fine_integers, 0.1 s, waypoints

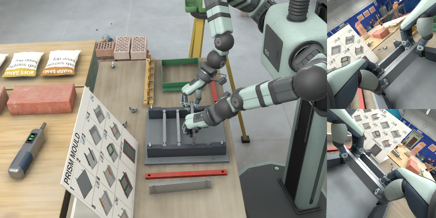R 445 49 84, 6 25 -97, 100 -3 6, 4, tips 13 30 104, 18 48 106, 4 46 105, -11 43 101. L 467 164 85, -3 -30 -95, -94 33 -8, 4, tips 13 -31 104, 18 -49 105, 4 -48 105, -10 -45 102. Base. Camera 752 1228 1065, -13 -77 -63, -98 21 -5
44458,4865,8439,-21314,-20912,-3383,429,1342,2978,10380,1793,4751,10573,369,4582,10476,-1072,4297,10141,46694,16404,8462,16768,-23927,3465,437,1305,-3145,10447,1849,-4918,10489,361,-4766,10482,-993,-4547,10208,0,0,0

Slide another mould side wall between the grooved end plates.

44388,4729,8280,-21269,-20866,-3278,0,1128,5275,9289,1663,3097,9840,360,3948,10162,-1000,3935,9967,46812,16373,8383,16755,-23847,3334,0,1320,-5578,9333,1653,-3651,9914,328,-4085,10115,-915,-3797,9848,-53,-33,11
